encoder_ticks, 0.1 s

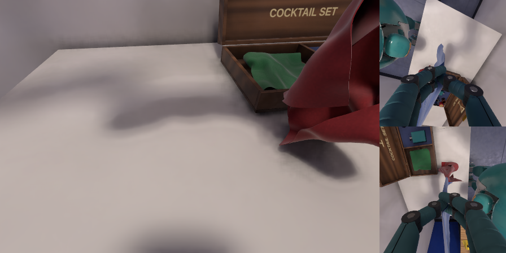R joints 142 75 -78 97 133 -111 -114, 324 -194 480, 11 8 -99, -99 6 -10, 0, tips 0 0 144, 12 1 146, -12 6 147. L joints 145 54 -79 87 134 -105 -89, 329 59 483, 10 -5 -99, 95 31 8, 0, tips 0 -2 143, 12 -2 145, -12 -5 148. Torso joints 481. Base. Head -9 41. Camera 191 -13 184, 74 -11 -66, -15 -99 0
3658,2905,1164,3150,3565,786,753,0,0,0,144,12,1,146,-12,6,147,3701,2664,1149,3042,3575,848,1031,0,0,-2,143,12,-2,145,-12,-5,148,481,0,0,2048,1950,2518

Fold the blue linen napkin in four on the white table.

3636,2921,1167,3197,3559,816,766,0,0,22,130,12,-17,137,-12,-16,137,3679,2680,1152,3092,3567,877,1047,0,0,-22,130,12,14,137,-12,17,136,481,0,0,2048,1951,2516
